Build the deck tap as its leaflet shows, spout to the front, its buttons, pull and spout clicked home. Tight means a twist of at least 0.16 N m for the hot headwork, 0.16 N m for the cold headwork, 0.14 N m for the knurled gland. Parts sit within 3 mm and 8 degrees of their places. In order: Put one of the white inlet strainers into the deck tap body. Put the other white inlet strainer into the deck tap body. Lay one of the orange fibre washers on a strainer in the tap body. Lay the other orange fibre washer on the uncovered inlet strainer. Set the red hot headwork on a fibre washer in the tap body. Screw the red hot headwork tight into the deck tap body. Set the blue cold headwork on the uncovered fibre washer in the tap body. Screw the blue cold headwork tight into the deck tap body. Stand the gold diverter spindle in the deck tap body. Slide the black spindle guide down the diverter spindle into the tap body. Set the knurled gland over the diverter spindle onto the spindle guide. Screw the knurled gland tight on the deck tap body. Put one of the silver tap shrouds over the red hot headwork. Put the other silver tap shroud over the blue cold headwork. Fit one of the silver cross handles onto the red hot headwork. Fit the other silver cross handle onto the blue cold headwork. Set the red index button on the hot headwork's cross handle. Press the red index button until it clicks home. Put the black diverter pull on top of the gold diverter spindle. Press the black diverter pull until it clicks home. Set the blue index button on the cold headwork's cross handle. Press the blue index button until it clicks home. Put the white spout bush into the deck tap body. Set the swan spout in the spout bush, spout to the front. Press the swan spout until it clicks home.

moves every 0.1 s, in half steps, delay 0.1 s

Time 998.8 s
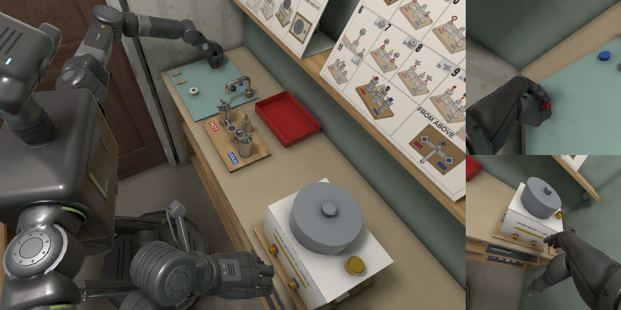C555 R500652280500600500599500517096t515488623i521606624m504606625r487607622l472604602e444627207 L477706522500600500418500443011t516469624i524442625m506442625r490460562l479460556e392629475

L501496498
L501492498m500505498r500499497l500500498
L501482498
L502470491
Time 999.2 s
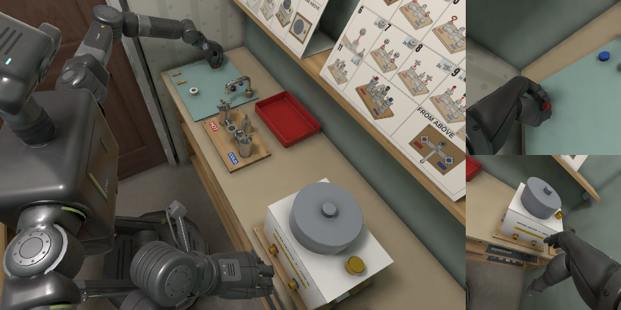C555 R500652281500600500599500517096t515488623i521606624m504606625r487607622l472604602e444627207 L477705522500600500418500443011t516469624i524442625m506443625r490460559l479460553e391629475

L503462476t500489497r499499498l500499499
L506456450
L511454426
L512454409r500498499l500499499
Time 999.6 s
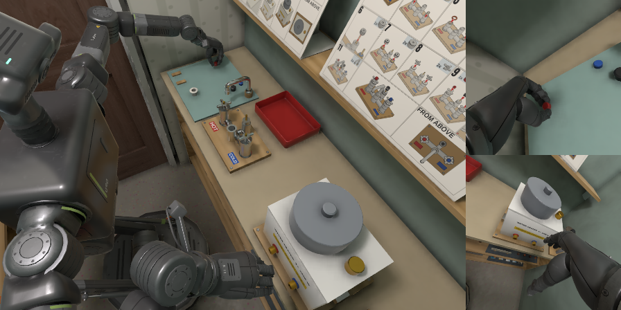C555 R500652281500600500599500517096t515488623i521606624m504606625r487607622l472604602e444627207 L477699517500600500418500443011t515469624i524443625m506443625r490458557l478459552e387629475

L514456402
L514458402500500500500
L514462402
L516464399
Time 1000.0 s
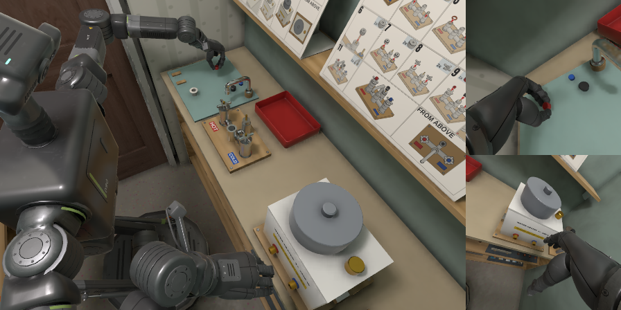C555 R500652280500600500599500517096t515488623i521606624m504606625r487607622l472604602e444627207 L480690498500600500418500443011t515469624i524443625m506442625r490457556l478458551e382630474

L515464397
L515466397
L516468399
L516468399
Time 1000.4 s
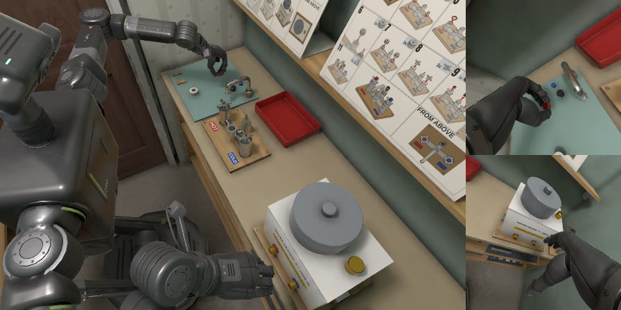C555 R500652280500600500599500517096t515488623i521606624m504606625r487607622l472604602e444627207 L483683477501600500418501443011t515469624i524443625m506442625r490457556l478458551e384629475

L515468397
L515468397
L515470397
L516472401e571470499
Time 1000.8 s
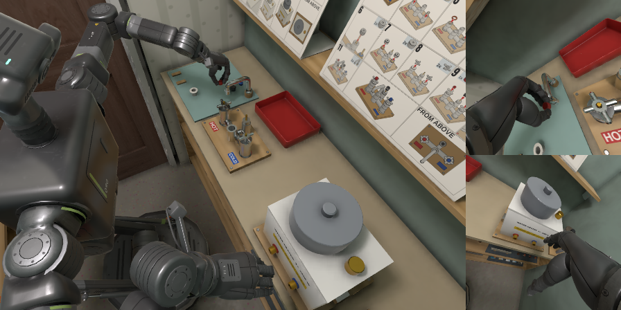C555 R500652280500600500599500517096t515488623i521606624m504606625r487607622l472604602e444627207 L486676457501600500418501443011t515469624i524443625m506442625r490457556l478458551e393626475

L514476408e573468493
Re499496498 L511482419e568468490
L508494437
L505506463
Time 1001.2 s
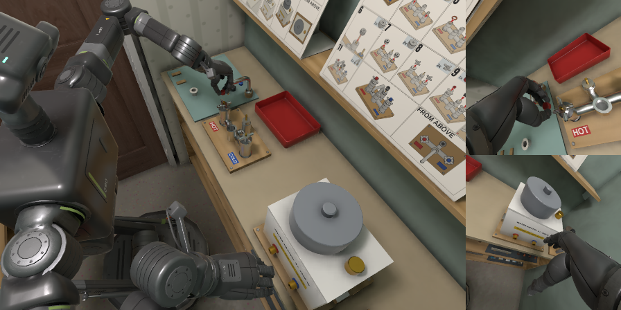C555 R500653280499600500599501517096t515488623i521606624m504606625r487607622l472604602e444626207 L489672438500600500418500443011t515469624i524443625m506442625r490457556l478458551e407620475

L502512485
L499510498
hold
hold
